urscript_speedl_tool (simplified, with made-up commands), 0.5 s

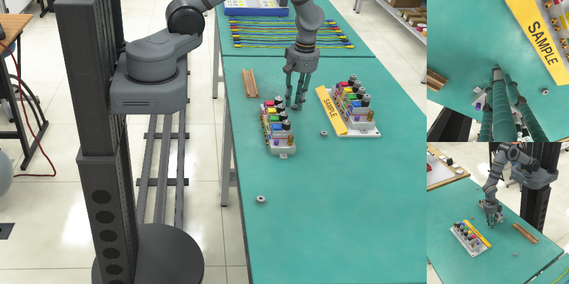R 301 735 1266, -1 100 -1, 100 1 4, 32. Base. Camera 759, 2 58 81, 100 -3 0

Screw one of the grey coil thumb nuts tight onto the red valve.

speedl(in_tool([0.000, 0.000, 0.008, 0.00, 0.00, 0.00]), a=5)
rq_move(222)
set_base([0.000, 0.000, 0.000])
